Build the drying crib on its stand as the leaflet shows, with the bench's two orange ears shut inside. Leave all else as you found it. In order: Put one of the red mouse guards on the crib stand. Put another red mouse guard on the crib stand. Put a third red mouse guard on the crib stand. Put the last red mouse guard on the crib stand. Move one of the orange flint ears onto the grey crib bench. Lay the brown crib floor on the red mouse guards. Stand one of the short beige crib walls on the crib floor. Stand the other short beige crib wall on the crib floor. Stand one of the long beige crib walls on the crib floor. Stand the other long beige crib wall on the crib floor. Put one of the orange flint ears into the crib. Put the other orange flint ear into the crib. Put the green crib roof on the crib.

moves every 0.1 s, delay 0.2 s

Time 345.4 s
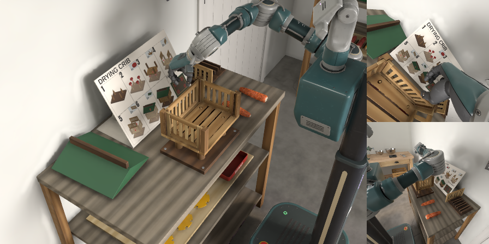C543 R499748576509599515406503535028t515525625i523568626m506569625r490540566l479539560e578704624

R506515560500468501500e544528550
R507514560500468502500e543528542
R508514559501468502500i500501500
R509514559501468502500
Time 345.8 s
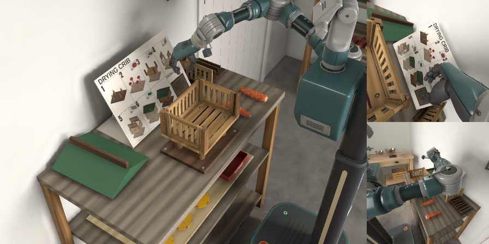C543 R501754601500598518400502491028t515525625i523568626m506569625r490540566l479539560e595713644

R509514559501468501500
R510513558501468501500
R510514556502469501500
R510515553502470502500
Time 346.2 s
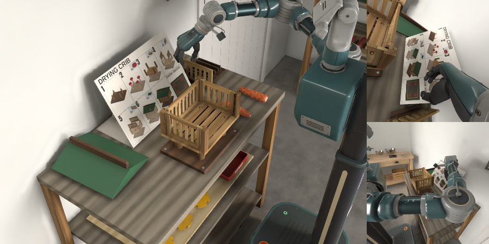C543 R505759625491598516414500450029t515525625i523569626m506569625r490540566l479539560e607725653

R509519544501475501500
R507521532501481501500e496511498
R504520516501489500500e496509497
R501515505e497507498
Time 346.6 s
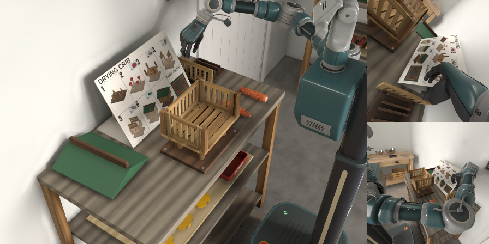C543 R509768646484598512440499420029t515525625i523569626m506569625r490540566l479539560e608732653

R500510499
hold
hold
hold
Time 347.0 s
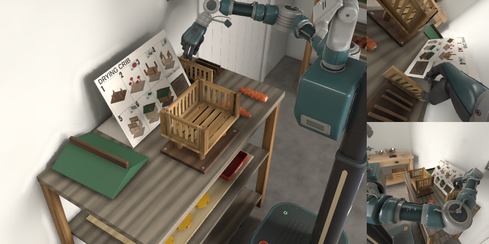C543 R509772648483598512443500418029t515525625i523569626m506569625r490540566l479539560e608734653

hold
hold
hold
R500499498
hold
R500499498
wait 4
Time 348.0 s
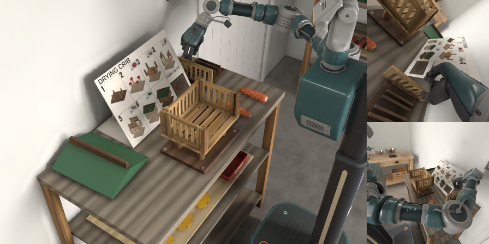C543 R509772648483598512443500418029t515525625i523569626m506569625r490540566l479539560e608734653

hold
R500506498t500502500i500499500
R500513498t500507499i500497500m500498500r500500499l500500499
R501521498t500503500r500501500l501500500
R501522498t500503499m500499500r500501500
R501519499t500499500m500499500r500500501l500500501
R500512499
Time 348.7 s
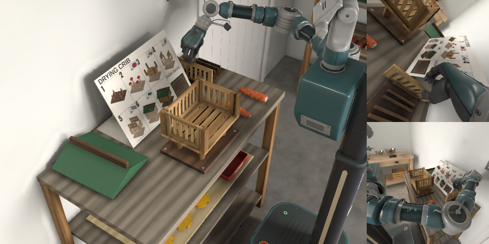C543 R509778648483598512443500418022t515529624i523566626m506567625r490540566l479539559e608738653

R500505498
Rt500499500
hold
hold
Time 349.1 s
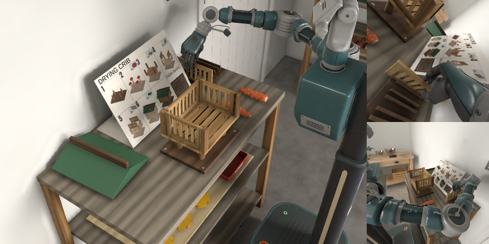C543 R509782648483598512443500418023t515529624i523566626m506566625r490540566l478539560e608739652

Rt500504500i498498500m499497500
Rt500505500i499495499m499495498
Rt500506500i499495499m499495498
Rt501506500i500495499m499495498
Rt501507500i499495499m499496499
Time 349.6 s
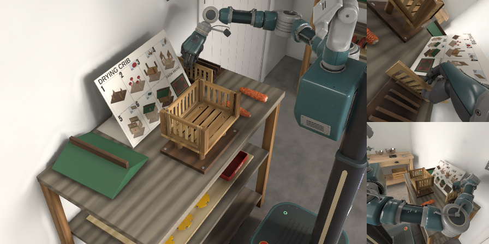C543 R509782648483598512443500418016t515532624i522563625m505563624r490540566l478539560e608739652

Rt501507499i499495499m499496499
Rt501508498i499495498m500496499
Rt501511497i500495498m500496499
Rm500496498
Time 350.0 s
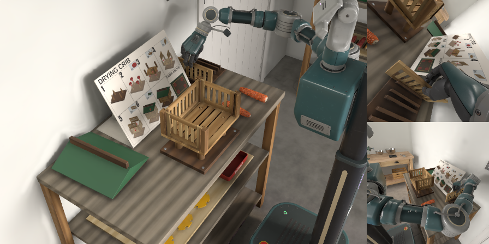C543 R509782648483598512443500418005t516538624i521558624m504558622r490540566l478539560e608739652

Rt500511497m500496498
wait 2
R500489499t501510496
R501477498500501501500
R504458492500504501500e505480504
R509445484501509500500e512471507
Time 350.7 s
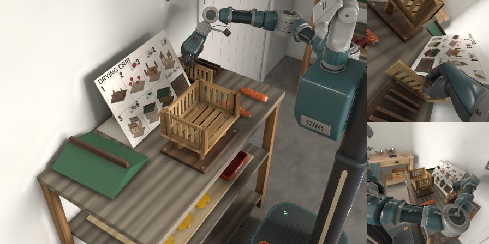C543 R509779648483598512443500418004t516539624i522558624m504558622r490540566l478539560e608738653

R515439472501516499500e519468509
R520442463500521499500e523469508
R523443458500524499500e520465505
R523447456500526499500e515464501
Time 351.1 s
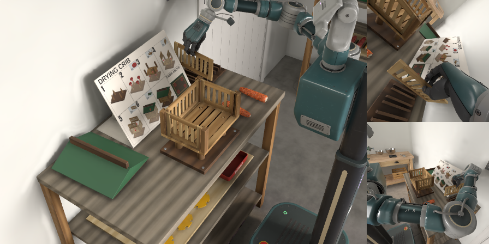C543 R514756639486598516428501430004t516539624i522558624m504558622r490540566l478539560e615725656

R522448451500527499500e506462496
R520453446500527499500e498459491
R518461441500527499500
R516467437500528499500
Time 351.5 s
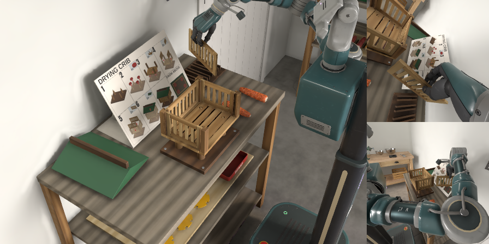C543 R522738623492598520410502456004t516539624i522558624m504558622r490540566l478539560e619710655

R513474433500527499500
R511480430500527499500
R508487428500526499500e462457455
R507491427500525499500e461458446
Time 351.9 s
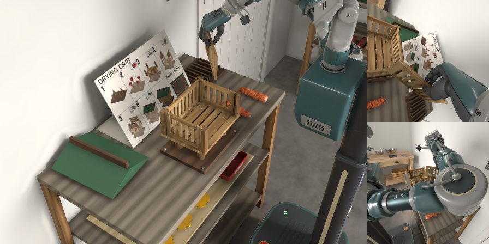C543 R528725595502598522400502496004t516539624i522558624m504558622r490540567l478539560e608693644

R506494427500524499500e461463439
R505496427500523499500e463469434
R505498430500522499500e468475431
R504500434500521499500e482471427
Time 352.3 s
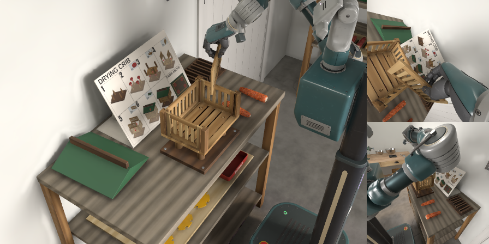C543 R530722569509598520403503526004t516539624i522558624m504558622r490540566l478539560e592677620

R504504445500518499500e495471432
R503509458500514500500e499479445
R503513476500508500500
R501514491
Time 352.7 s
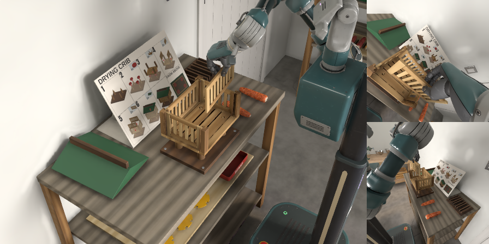C543 R532723545515597518414504551004t516539624i522558624m504558622r490540567l478539560e587667594

R501509499
hold
hold
hold
